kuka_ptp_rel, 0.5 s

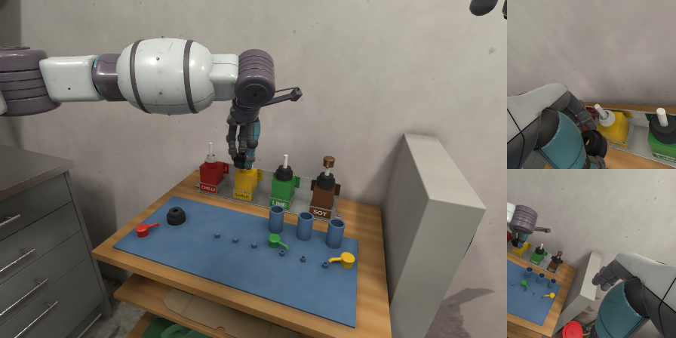R joints 131 70 -52 122 -88 108 -130, 521 -330 509, 0 0 -100, 100 0 0, 119, tips 21 -14 152, 30 130 154, 6 130 155. L joints 118 22 -89 85 57 -104 108, 849 56 171, -1 -1 -100, -65 -76 1, 41, tips 22 -27 153, 30 -89 154, 5 -89 154. Torso joints 451. Camera 255 -270 472, 80 40 -44, 46 -89 2

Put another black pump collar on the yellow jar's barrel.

R: PTP_REL {A1 -0.09, A2 -0.08, A3 -0.05, A4 0.03, A5 -0.07, A6 -0.02, A7 0.06}
L: PTP_REL {A1 5.66, A2 -12.17, A3 -9.09, A4 -28.84, A5 13.75, A6 -5.57, A7 14.62}
L: GRIP(26.8)
